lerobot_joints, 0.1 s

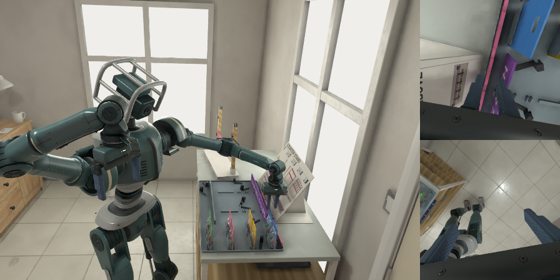R joints 166 57 -128 97 -50 115 -145, 333 -338 509, 1 0 -100, 0 -100 0, 110. L joints 57 51 -56 70 -111 90 -42, 528 409 88, 0 -1 -100, -82 -57 1, 24. Torso joints 491. Base. Camera 886 -804 933, -47 79 -38, 85 52 3
{"right_j1.pos": 166.1, "right_j2.pos": 57.0, "right_j3.pos": -128.3, "right_j4.pos": 97.2, "right_j5.pos": -50.2, "right_j6.pos": 114.6, "right_j7.pos": -144.6, "right_grip.pos": 100, "left_j1.pos": 57.4, "left_j2.pos": 51.0, "left_j3.pos": -56.0, "left_j4.pos": 69.9, "left_j5.pos": -110.7, "left_j6.pos": 90.0, "left_j7.pos": -42.2, "left_grip.pos": 21, "t1.pos": 490.6, "forward.pos": 0.0, "left.pos": 0.0, "turn_left.pos": 0.0}

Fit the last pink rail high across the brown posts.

{"right_j1.pos": 166.1, "right_j2.pos": 57.0, "right_j3.pos": -128.3, "right_j4.pos": 97.2, "right_j5.pos": -50.2, "right_j6.pos": 114.6, "right_j7.pos": -144.6, "right_grip.pos": 100, "left_j1.pos": 56.9, "left_j2.pos": 51.1, "left_j3.pos": -56.3, "left_j4.pos": 69.9, "left_j5.pos": -111.1, "left_j6.pos": 89.1, "left_j7.pos": -42.2, "left_grip.pos": 21, "t1.pos": 490.6, "forward.pos": -0.2, "left.pos": 0.1, "turn_left.pos": 0.0}
